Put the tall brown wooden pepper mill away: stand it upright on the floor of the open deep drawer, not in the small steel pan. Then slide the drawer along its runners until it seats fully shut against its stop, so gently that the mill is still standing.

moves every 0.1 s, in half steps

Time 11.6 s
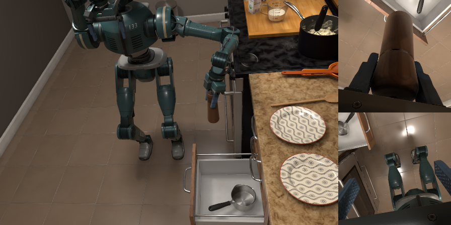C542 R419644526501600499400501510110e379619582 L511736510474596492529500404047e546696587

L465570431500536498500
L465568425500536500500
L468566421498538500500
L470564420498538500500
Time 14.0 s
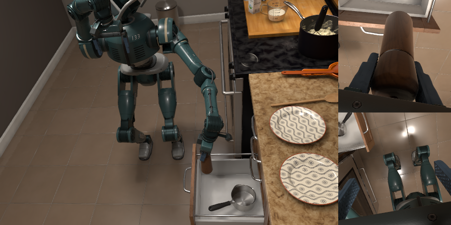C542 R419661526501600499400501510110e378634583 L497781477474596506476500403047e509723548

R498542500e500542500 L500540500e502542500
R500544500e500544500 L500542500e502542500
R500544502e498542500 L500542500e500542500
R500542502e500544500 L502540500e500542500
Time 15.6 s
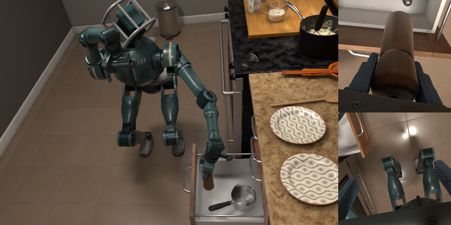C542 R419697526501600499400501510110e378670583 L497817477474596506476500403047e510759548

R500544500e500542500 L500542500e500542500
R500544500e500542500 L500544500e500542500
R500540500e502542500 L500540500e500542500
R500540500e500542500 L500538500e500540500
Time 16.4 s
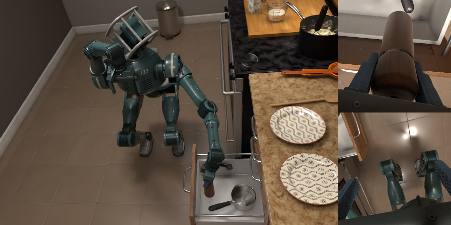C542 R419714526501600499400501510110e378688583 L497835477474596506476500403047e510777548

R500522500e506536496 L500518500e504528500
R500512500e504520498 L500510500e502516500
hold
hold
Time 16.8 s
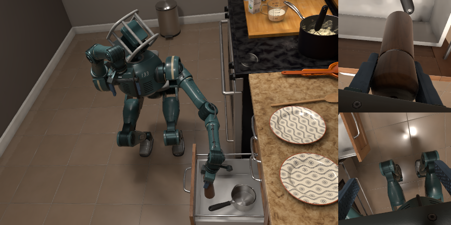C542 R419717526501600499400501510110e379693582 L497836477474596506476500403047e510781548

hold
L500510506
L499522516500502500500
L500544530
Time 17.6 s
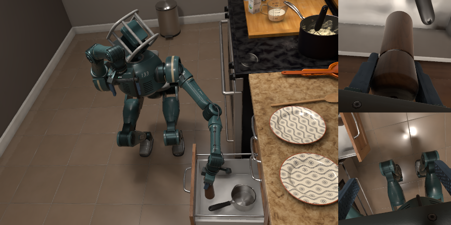C542 R419717526501600499400501510110e379693582 L497857488474596507474500404047e516791557

L500602530500504500500
L499594518
L499582510500502500500
L500560504
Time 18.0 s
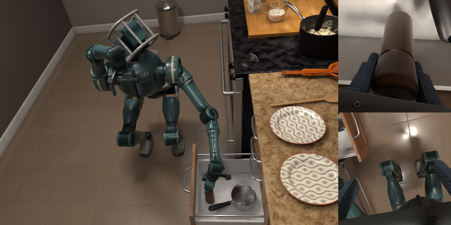C542 R419717526501600499400501510110e379693582 L497876492474596507472500404047e511798559

L502540500
L502526498
L500522500
L500520500
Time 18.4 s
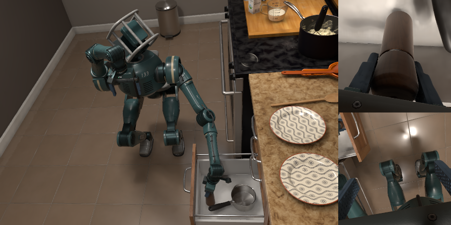C542 R419717526501600499400501510110e379693582 L497881492474596507471500404047e507799557

L500518500
hold
hold
L500502500
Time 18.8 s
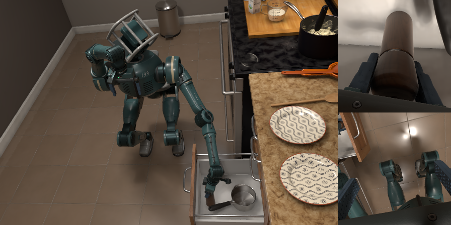C542 R419717526501600499400501510110e379693582 L497883492475596508471500404047e504799556

hold
hold
L500506500
L500510498
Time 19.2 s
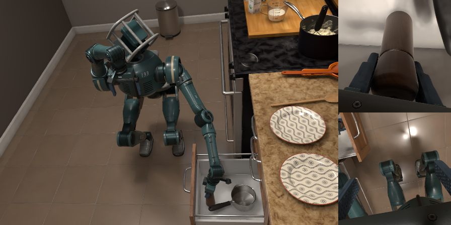C542 R419717526501600499400501510110e379693582 L497883492475596508471500404047e504799555

hold
L500512500
hold
hold
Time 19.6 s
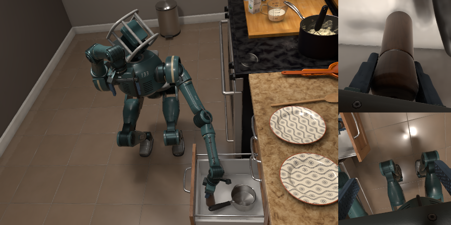C542 R419717526501600499400501510110e379693582 L497884492475596508472501404047e503799554

L500512502498502500533
hold
hold
L498500498498500502500
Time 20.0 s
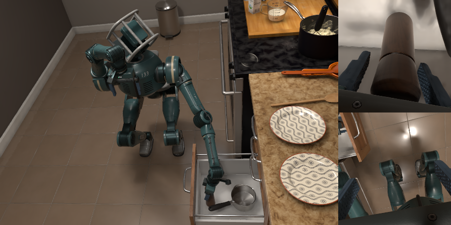C542 R419717526501600499400501510110e379693582 L497885492475597508471500404074e502799555

hold
L500500500
L500496500
L502486500
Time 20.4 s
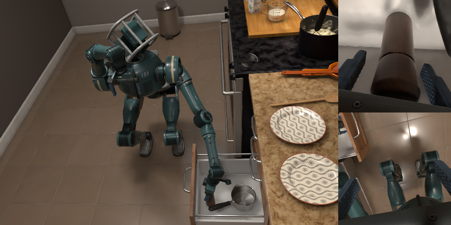C542 R419717526501600499400501510110e379693582 L497885492475596507471500404080e503799555

L502470500
L506444498
L508422499500504498500
L510418501503516490500e543468509
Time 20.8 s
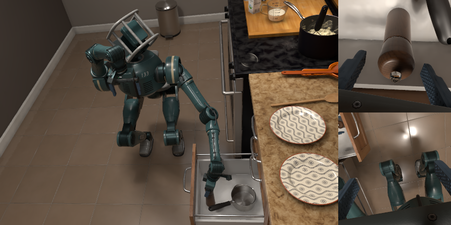C542 R419717526501600499400501510110e379693582 L499872492476597508469500405080e511798559

L512422503503526482500
L510426501504532478500
L508426497504532478500
L503430492504534478500
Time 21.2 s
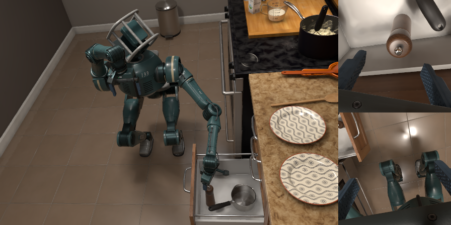C542 R419717526501600499400501510110e379693582 L500856491494599513449508414080e516791557

L499436488504534478500
L489444483506534478500
L481450479504532478500
L476456472504532478500
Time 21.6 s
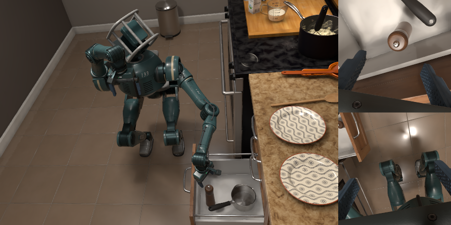C542 R419717526501600499400501510110e379693582 L498845487513598515432520429080e512785552

L470462468504532478500
L462468465504532478500
L458474465504532478500
L456480467504534478500
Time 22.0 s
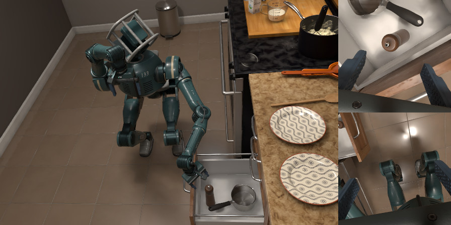C542 R419717526501600499400501510110e379693582 L490838480531594513422533448080e501781544

L456484471502532478500
L455488479502532478500
L457494485504532478464
L456500493506530478500
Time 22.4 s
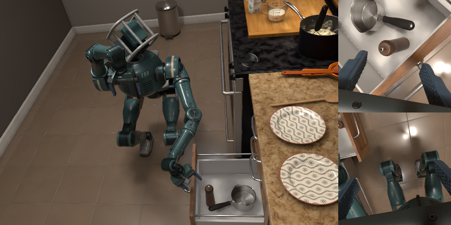C542 R419717526501600499400501510110e379693582 L482836476546589506418545465077e489779540

L456506501506526476500
L453514511506524472500
L451522519506524470500
L450530530506524468500
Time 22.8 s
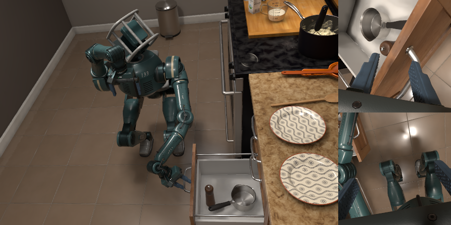C542 R419717526501600499400501510110e379693582 L471840479565576499425564484044e479781539

L453534539506524470500
L459540541506522470500
L471542538506520472500
L486538529506516478500
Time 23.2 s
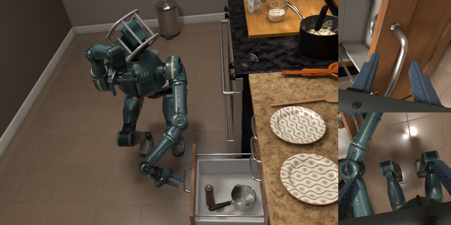C542 R419717526501600499400501510110e379693582 L463848487578562490438578499044e472788542

L503532518505514482500
L522528506503510486500
L532530498503508488500
L536526495
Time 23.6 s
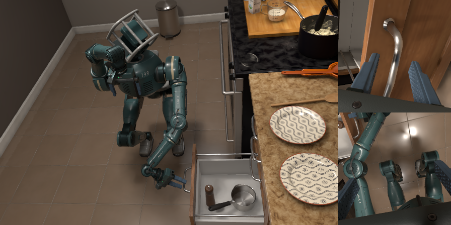C542 R419717526501600499400501510110e379693582 L467853488583555486445584504044e470792544

L528518496502502498500
L516508497
L504504498
hold
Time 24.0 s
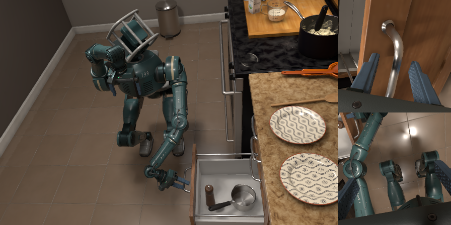C542 R419717526501600499400501510110e379693582 L471856487583554486446584505044e472793544

hold
L500500500500500500460
L500500500500500500460
L500500500500500500460
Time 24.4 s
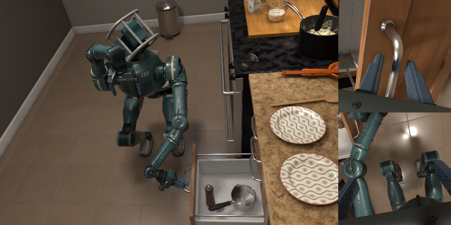C542 R419717526501600499400501510110e379693582 L471856487583554486446584505032e472793544

hold
hold
hold
hold
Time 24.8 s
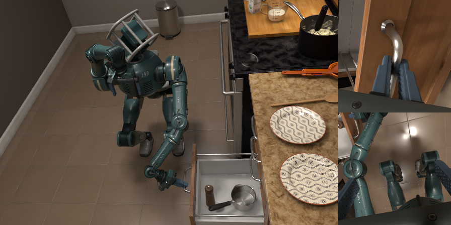C542 R419717526501600499400501510110e379693582 L471856487583554486446584504011e472793544

hold
L502498500502502500500
L508498501
L520498499
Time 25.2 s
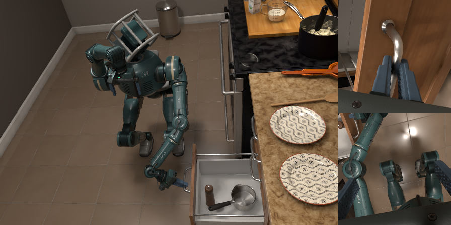C542 R419717526501600499400501510110e379693582 L471856487583555486445584503011e472793544

L542498497
L565498495
L587498492
L603498491e574484501
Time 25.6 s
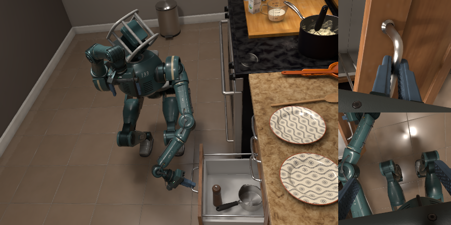C542 R419717526501600499400501510110e379693582 L481856486582555485445584503011e481792544

L615498490
L621498489
L623498489
L625498489
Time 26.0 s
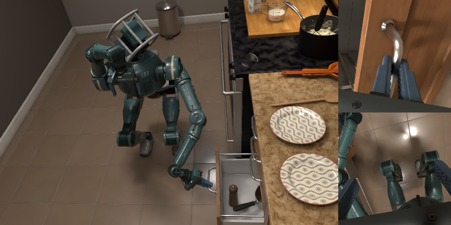C542 R419717526501600499400501510110e379692582 L507856484583554485446584503011e496789546

L623498489
L623498489
L621498491
L621498491
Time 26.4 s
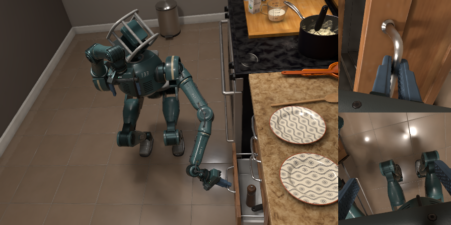C542 R419717526501600499400501510110e379692582 L530856481583554485446584503011e507787549

L615498490
L605498491
L587498492
L567498495
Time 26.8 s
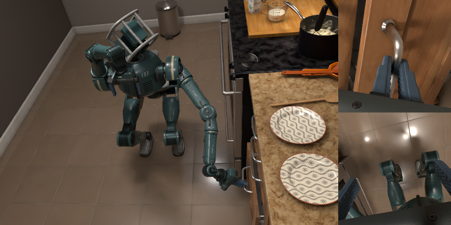C542 R419717526501600499400501510110e379692582 L550856480583554486446584503011e510787551

L546498497
L532498498
L524498500
L520498499
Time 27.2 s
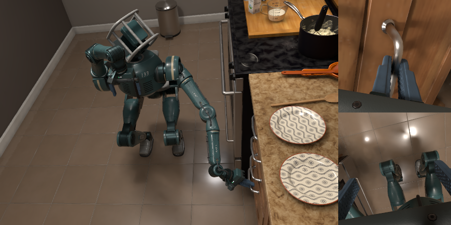C542 R419717526501600499400501510110e379692582 L557856479583554486446584503011e510787551

L516498499
L512498501
hold
hold
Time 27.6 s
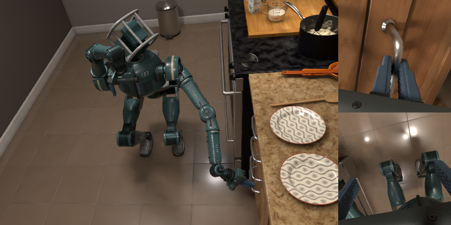C542 R419717526501600499400501510110e379692582 L558856479583554486445584503011e509787551

L512498501504502498529
hold
hold
hold
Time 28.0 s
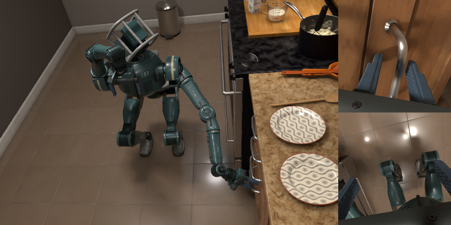C542 R419717526501600499400501510110e379692582 L560856479583554486446584505039e509787551

hold
hold
L496498500
L488492501
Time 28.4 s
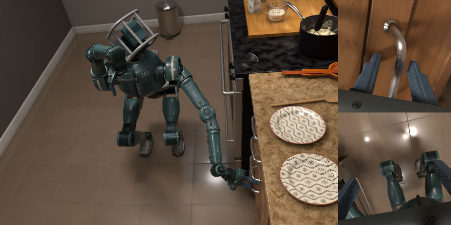C542 R419717526501600499400501510110e379692582 L559856479583554486446584505040e509787551

L476486502500500500530
L448478504
L423476507e516476499
L408484501
